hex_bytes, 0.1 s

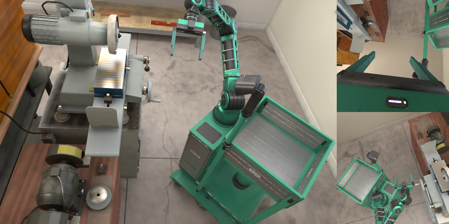R 178 729 902, -7 52 -85, 100 2 -7, 128. Camera 1282, 10 80 60, 99 -12 0

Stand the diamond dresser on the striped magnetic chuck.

7C67F381B851813797000
